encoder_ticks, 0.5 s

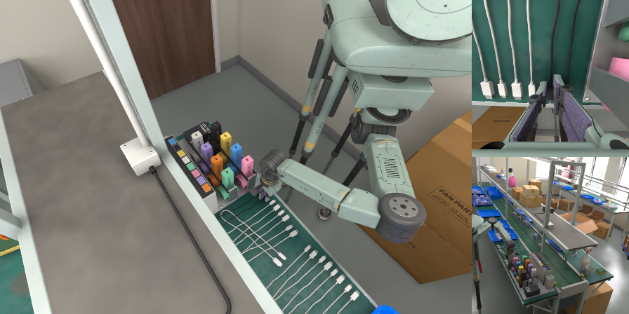R joints 3 102 99 129 86 76 -82, 380 -342 19, 0 0 -100, -74 -68 0, 10. Torso joints 616. Base. Camera 831 -431 928, -57 -4 -82, -8 100 0
2081,3207,3178,3510,3028,2908,1110,10,616,0,0,2048

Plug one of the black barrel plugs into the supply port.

2038,3285,2998,3494,2945,2984,1147,0,616,0,0,2048
